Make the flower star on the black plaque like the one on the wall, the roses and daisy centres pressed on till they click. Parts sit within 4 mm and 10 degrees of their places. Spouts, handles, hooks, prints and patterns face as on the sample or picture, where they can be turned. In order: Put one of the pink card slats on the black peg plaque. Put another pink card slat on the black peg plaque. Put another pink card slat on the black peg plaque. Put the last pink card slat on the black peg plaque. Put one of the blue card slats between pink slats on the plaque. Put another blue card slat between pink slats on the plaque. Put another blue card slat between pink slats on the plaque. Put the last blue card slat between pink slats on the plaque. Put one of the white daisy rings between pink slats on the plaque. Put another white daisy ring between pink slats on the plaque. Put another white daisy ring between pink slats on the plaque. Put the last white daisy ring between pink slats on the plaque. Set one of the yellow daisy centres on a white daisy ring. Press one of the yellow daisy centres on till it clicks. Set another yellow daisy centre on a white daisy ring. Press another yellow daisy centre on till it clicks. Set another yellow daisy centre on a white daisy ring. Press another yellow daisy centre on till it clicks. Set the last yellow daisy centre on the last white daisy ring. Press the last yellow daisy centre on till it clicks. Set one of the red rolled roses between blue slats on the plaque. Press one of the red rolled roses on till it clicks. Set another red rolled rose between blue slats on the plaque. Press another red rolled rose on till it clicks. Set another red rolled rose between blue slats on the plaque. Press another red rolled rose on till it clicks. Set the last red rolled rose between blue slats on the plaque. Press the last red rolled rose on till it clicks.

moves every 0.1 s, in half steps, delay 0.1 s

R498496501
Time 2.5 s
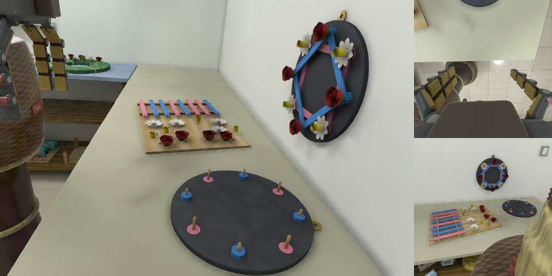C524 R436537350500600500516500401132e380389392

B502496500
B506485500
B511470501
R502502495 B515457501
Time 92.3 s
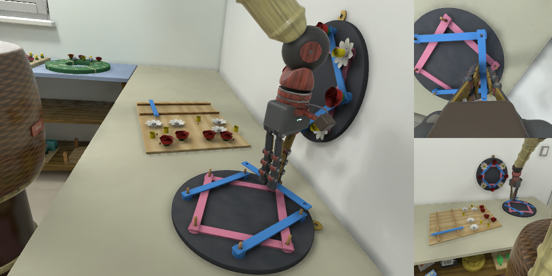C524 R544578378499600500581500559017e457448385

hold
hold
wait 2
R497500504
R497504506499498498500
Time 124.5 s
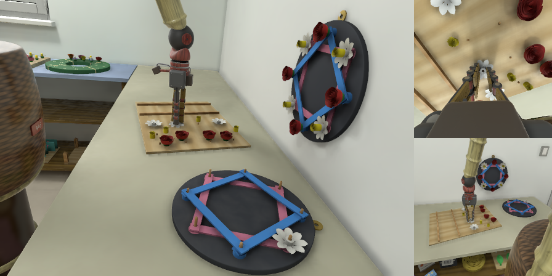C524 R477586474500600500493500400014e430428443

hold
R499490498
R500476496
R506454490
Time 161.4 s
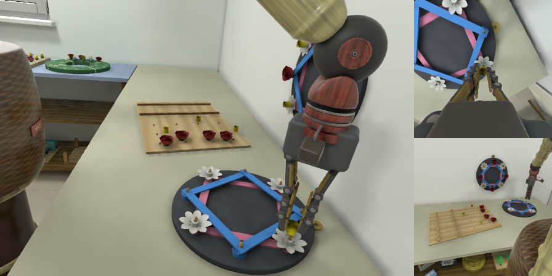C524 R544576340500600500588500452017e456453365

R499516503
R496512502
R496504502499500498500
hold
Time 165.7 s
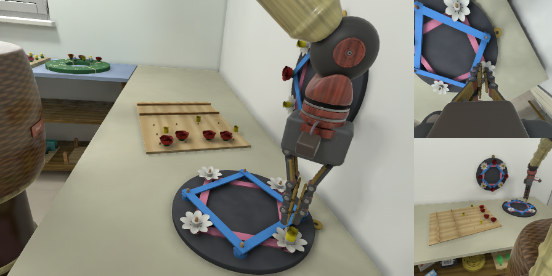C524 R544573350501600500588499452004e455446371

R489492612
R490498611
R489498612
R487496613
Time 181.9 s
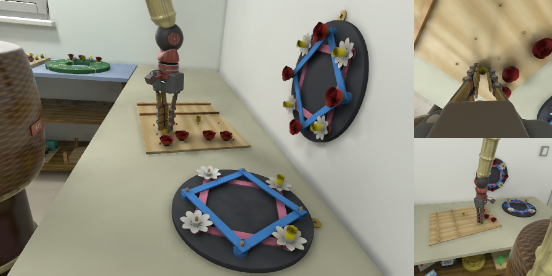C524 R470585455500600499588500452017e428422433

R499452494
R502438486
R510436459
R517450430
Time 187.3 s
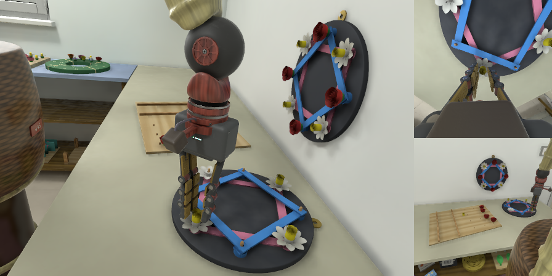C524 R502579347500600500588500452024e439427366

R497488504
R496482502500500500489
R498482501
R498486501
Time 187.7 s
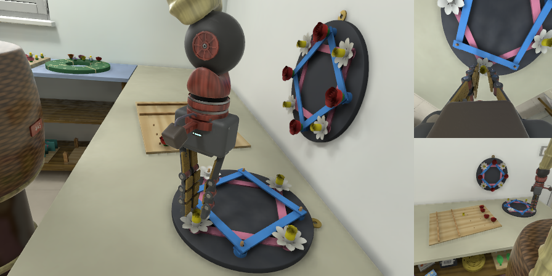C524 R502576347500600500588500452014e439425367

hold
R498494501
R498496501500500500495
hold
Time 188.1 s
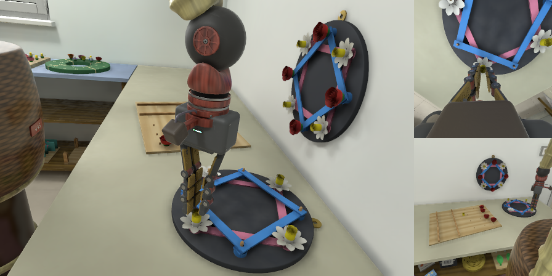C524 R502576347500600500588500452010e438425367

hold
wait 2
R497504504
R497514504
R496520502
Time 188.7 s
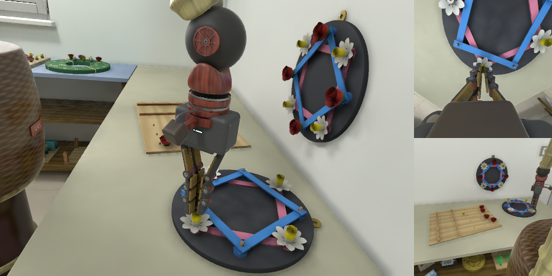C524 R502577347500600500588500452006e439426367

R498524501
R496530502500500500497
R495536503
hold
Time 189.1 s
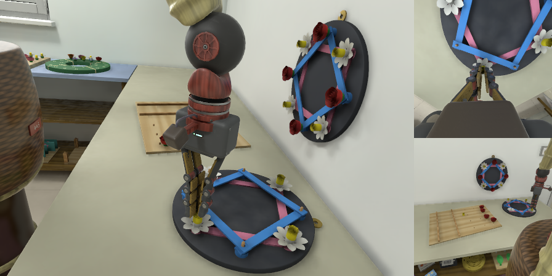C524 R502578347501600500588499452006e440427366

R492536502501500502509
hold
hold
R490536503
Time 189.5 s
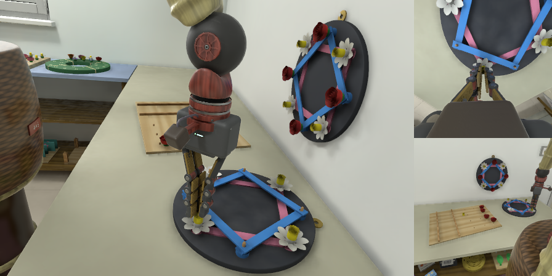C524 R503578347500600499588499452005e440428366

hold
hold
hold
hold
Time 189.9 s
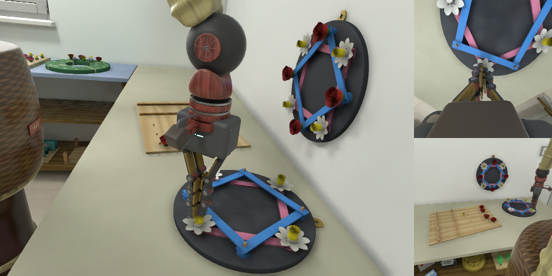C524 R503578347501600499587499452000e440428366

hold
hold
R490524503
R488510504
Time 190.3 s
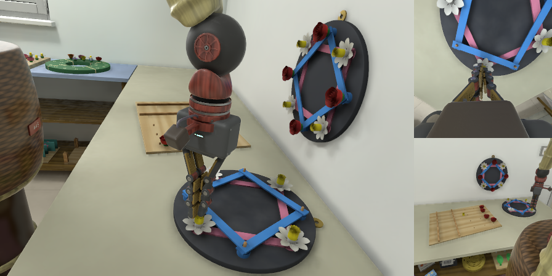C524 R503578347501600499587499452000e440427366

R489488513
R490468528501500502525
R492458558
R492464588
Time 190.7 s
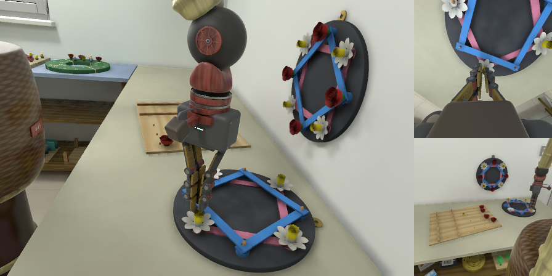C524 R502573353500600500587500452005e438422371

R490482607
R495494611
R495500611
R495498611
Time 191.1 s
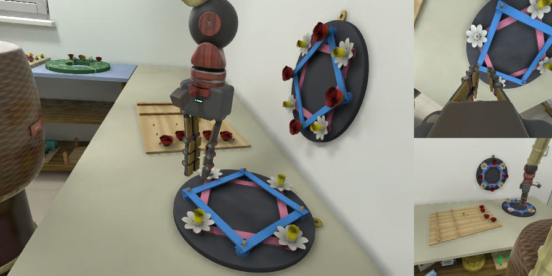C524 R501572376500600499587500451030e437419384

R495496611
R495496611502500499500
R493496612
R493496612
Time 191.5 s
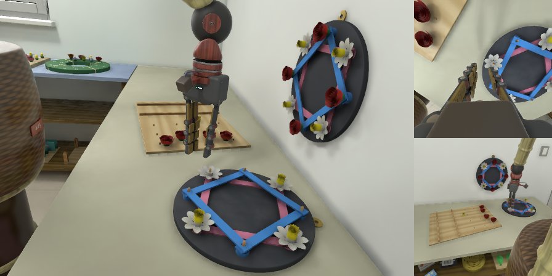C524 R500572400500600499587500452031e437418397

R495498611
R497498610
R497498610
R496496608
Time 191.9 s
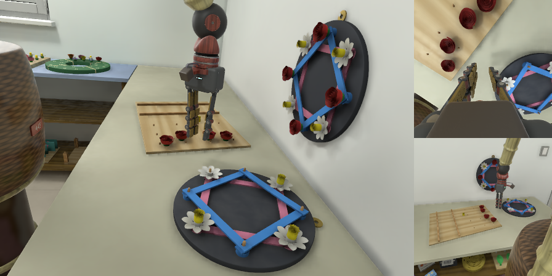C524 R499572424500600499587500452031e436419411

R494496609
R494496609
R496498608
R496498608
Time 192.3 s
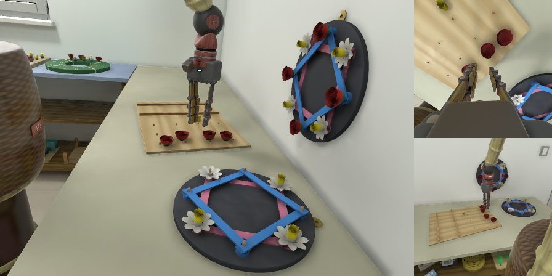C524 R498572448500600499587500452031e435421424

R495498607
R495496607
R495502607
R495508607
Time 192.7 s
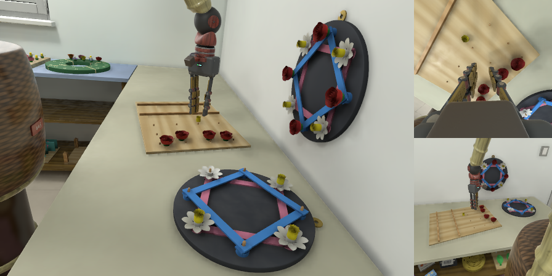C524 R497572471500600499587500452031e434426437

R495520595
R496528579
R496524549
R498514522
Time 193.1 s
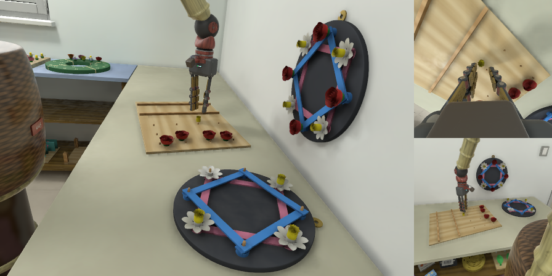C524 R496578489499600499587500452031e434434447

R497504504
hold
hold
R499496498
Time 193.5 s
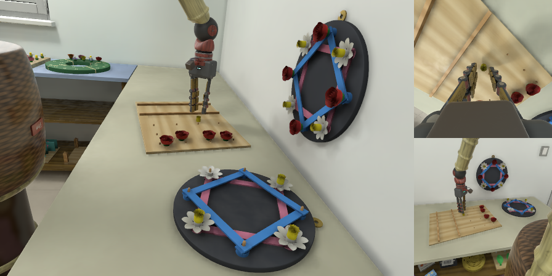C524 R496579490500600500588500452031e434435448

hold
hold
R498496496
R499496494
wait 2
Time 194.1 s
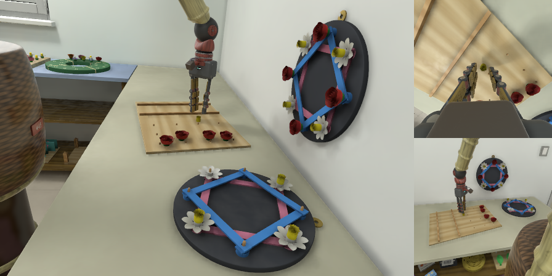C524 R496579489500600500587500452031e434435447

hold
R500504496
R501512493
R499522494
R499526498502500499482
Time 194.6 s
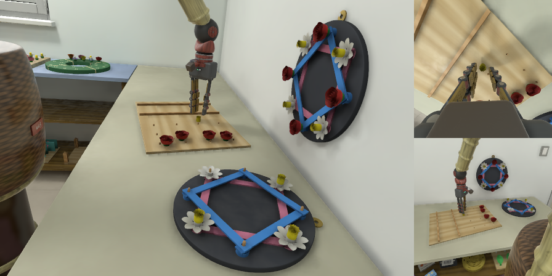C524 R497581488500600500587500452031e435437447

R499520498
R499506498
Re513508511
hold
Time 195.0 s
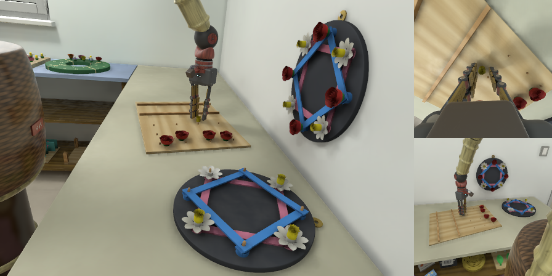C524 R497585489500600500587500452029e436438448

hold
hold
hold
hold
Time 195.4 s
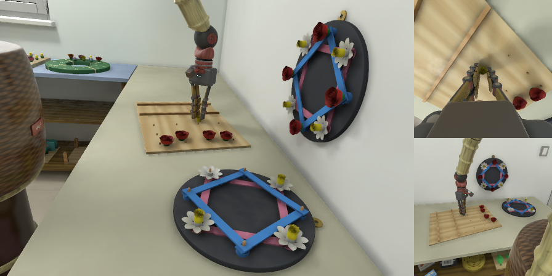C524 R497585489500600500587500452017e437438448

hold
R498488496
R497478495
R500458482
R501442463
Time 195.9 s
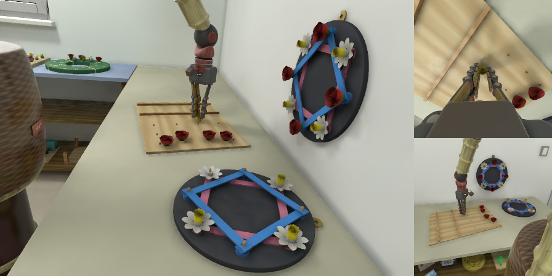C524 R497582488500600500587500452017e436435447

R506434434
R507444410498500501500
R509462401
R510478398
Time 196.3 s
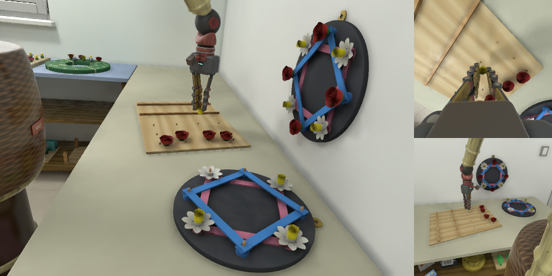C524 R498571473500600501588500452017e434424436

R510490398
R510496398
R509498396
R509496396
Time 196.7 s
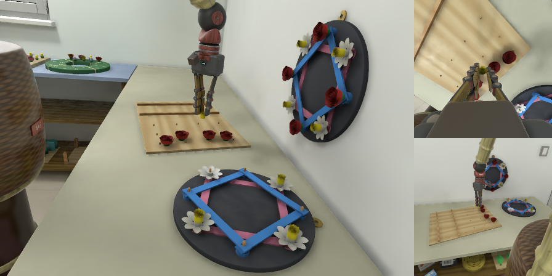C524 R501569452500600500588500452017e436420424

R510494398
R507496397
R507498397
R510496398
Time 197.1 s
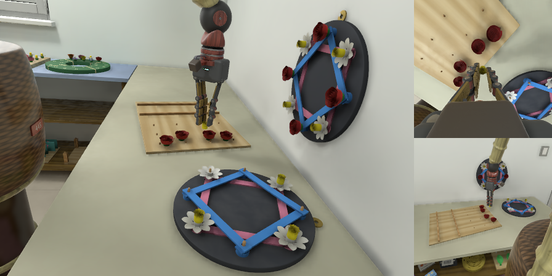C524 R503569430500600501588500452017e438419412

R510496398
R510498398
R508500399
R509502401
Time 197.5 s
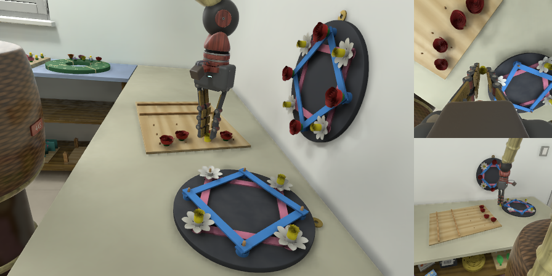C524 R506569408500600501588500452017e439418400

R506510413
R506518429
R503518458
R501512481
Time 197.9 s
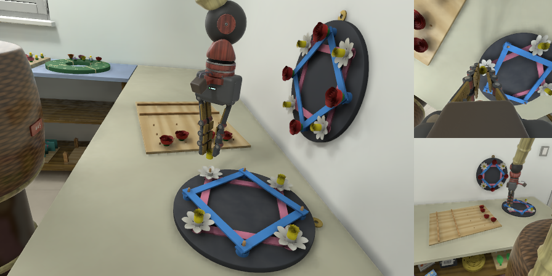C524 R508572391500600501588500452017e441422392

R498504496
hold
hold
R497496499
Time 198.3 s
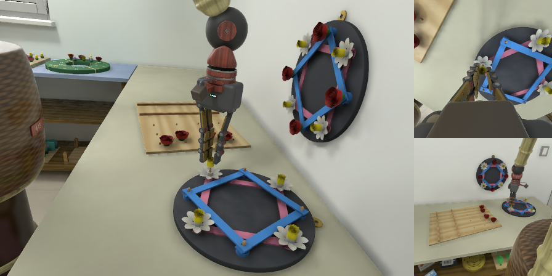C524 R508574390500600500588500452017e442422391

hold
hold
R496498502
hold
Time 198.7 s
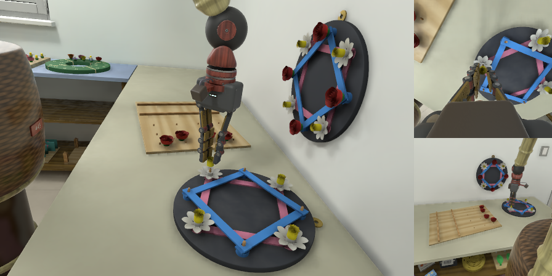C524 R508574390500600500588500452017e442422391

hold
hold
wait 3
R500502500
R501508502
